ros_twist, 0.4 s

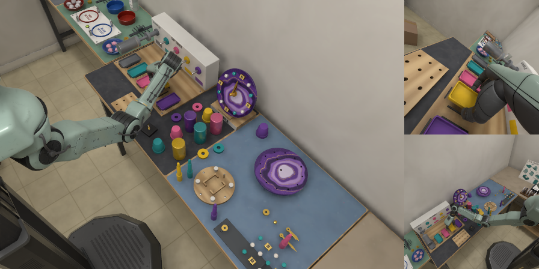R 647 367 57, 0 0 -100, 1 100 0, 33, tips 20 20 149, 19 92 150, 8 54 76, -13 52 68. Base. Camera 134 -613 1210, 36 44 -82, 78 -62 1

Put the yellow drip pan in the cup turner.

twist: {linear: {x: 0.001, y: -0.002, z: -0.018}, angular: {x: 0.00, y: 0.00, z: 0.01}}
gripper: {position: 0.018}
thumb: {thumb_x: 0.000, thumb_y: 0.000, thumb_z: 0.000}
index: {index_x: 0.000, index_y: 0.000, index_z: 0.000}
middle: {middle_x: 0.000, middle_y: 0.000, middle_z: 0.000}
ring: {ring_x: 0.000, ring_y: 0.000, ring_z: 0.000}
cmd_vel: {linear: {x: 0.000, y: 0.000}, angular: {z: 0.000}}
